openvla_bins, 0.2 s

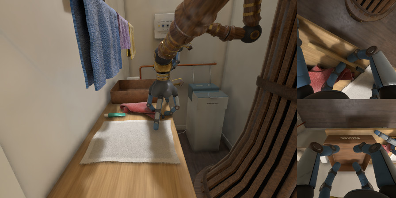R 108 -209 944, -28 89 36, -69 7 -72, 62, tips 0 -41 179, 41 0 179, 0 41 179, -41 0 179. L 70 77 735, 3 93 37, 96 8 -26, 14, tips 0 17 162, 146 0 157, 0 -17 163, -146 0 157. Base. Camera 1202, -3 -93 -36

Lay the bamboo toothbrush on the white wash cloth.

128 128 128 128 128 128 81 128 128 128 128 128 128 128 128 128 128 128 128 128 128 128 128 128 128 6 128 125 128 128 128 128 128 131 128 128 128 128 128 128 128
